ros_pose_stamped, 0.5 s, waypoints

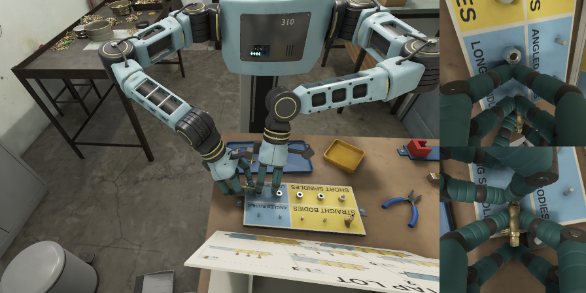R 504 -70 26, 14 50 -85, 98 -17 7, 5, tips 19 -9 130, 19 12 131, -19 5 130, -19 -5 130. L 503 -10 38, 39 -8 -92, 91 -13 40, 0, tips 19 6 130, 19 -7 130, -19 -4 130, -19 10 129. Base. Camera 845 -66 567, -67 -11 -74, -10 99 -6
right_pose: {position: {x: 0.5038, y: -0.0697, z: 0.0265}, orientation: {x: -0.730, y: -0.627, z: -0.227, w: 0.150}}
right_gripper: {position: 0.0045}
right_thumb: {thumb_x: 0.0190, thumb_y: -0.0092, thumb_z: 0.1299}
right_index: {index_x: 0.0186, index_y: 0.0115, index_z: 0.1310}
right_middle: {middle_x: -0.0186, middle_y: 0.0046, middle_z: 0.1297}
right_ring: {ring_x: -0.0186, ring_y: -0.0050, ring_z: 0.1296}
left_pose: {position: {x: 0.5025, y: -0.0096, z: 0.0378}, orientation: {x: 0.740, y: 0.641, z: 0.125, w: 0.163}}
left_gripper: {position: 0.0000}
left_thumb: {thumb_x: 0.0189, thumb_y: 0.0064, thumb_z: 0.1301}
left_index: {index_x: 0.0186, index_y: -0.0067, index_z: 0.1303}
left_middle: {middle_x: -0.0186, middle_y: -0.0038, middle_z: 0.1295}
left_ring: {ring_x: -0.0186, ring_y: 0.0097, ring_z: 0.1291}
base: {forward: 0.0000, left: 0.0000, turn_left: 0.000}

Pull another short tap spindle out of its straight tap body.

right_pose: {position: {x: 0.5033, y: -0.0798, z: 0.0230}, orientation: {x: -0.730, y: -0.628, z: -0.223, w: 0.151}}
right_gripper: {position: 0.0000}
right_thumb: {thumb_x: 0.0189, thumb_y: 0.0124, thumb_z: 0.1182}
right_index: {index_x: 0.0186, index_y: -0.0244, index_z: 0.1060}
right_middle: {middle_x: -0.0186, middle_y: -0.0262, middle_z: 0.1067}
right_ring: {ring_x: -0.0186, ring_y: 0.0258, ring_z: 0.1067}
left_pose: {position: {x: 0.5029, y: -0.0094, z: 0.0215}, orientation: {x: 0.743, y: 0.641, z: 0.129, w: 0.143}}
left_gripper: {position: 0.0003}
left_thumb: {thumb_x: 0.0189, thumb_y: 0.0033, thumb_z: 0.1301}
left_index: {index_x: 0.0186, index_y: -0.0034, index_z: 0.1288}
left_middle: {middle_x: -0.0186, middle_y: -0.0013, middle_z: 0.1286}
left_ring: {ring_x: -0.0186, ring_y: 0.0023, ring_z: 0.1292}
base: {forward: 0.0000, left: 0.0001, turn_left: 0.000}
